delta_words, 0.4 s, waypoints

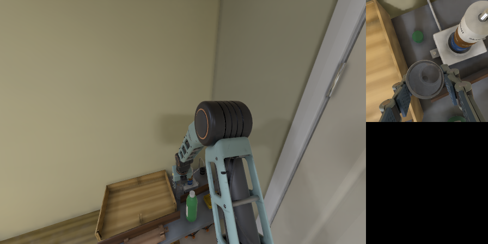R -19 631 542, -8 94 32, 97 0 26, 49. Base. Camera 740, 0 38 92, 100 0 0

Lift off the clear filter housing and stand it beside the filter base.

R down 4 tipaway 0 close 9 B500500500
